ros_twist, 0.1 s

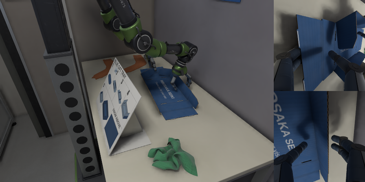R 535 -103 49, 24 -2 -97, 97 -8 24, 60, tips 0 -40 146, 12 38 147, -12 37 147. L 474 194 41, 12 -60 -79, -19 -80 58, 44, tips 0 31 145, 12 -30 146, -12 -31 146. Base. Camera -3 -937 625, 24 81 -53, 95 -30 -4

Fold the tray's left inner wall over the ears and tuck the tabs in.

right_twist: {linear: {x: -0.012, y: -0.001, z: -0.011}, angular: {x: 0.00, y: 0.00, z: 0.00}}
right_gripper: {position: 0.070}
right_thumb: {thumb_x: 0.000, thumb_y: 0.000, thumb_z: 0.000}
right_index: {index_x: 0.000, index_y: 0.000, index_z: 0.000}
right_middle: {middle_x: 0.000, middle_y: 0.000, middle_z: 0.000}
left_twist: {linear: {x: 0.000, y: 0.000, z: 0.000}, angular: {x: 0.00, y: 0.00, z: 0.00}}
left_gripper: {position: 0.044}
left_thumb: {thumb_x: 0.000, thumb_y: 0.000, thumb_z: 0.000}
left_index: {index_x: 0.000, index_y: 0.000, index_z: 0.000}
left_middle: {middle_x: 0.000, middle_y: 0.000, middle_z: 0.000}
cmd_vel: {linear: {x: 0.000, y: 0.000}, angular: {z: 0.00}}
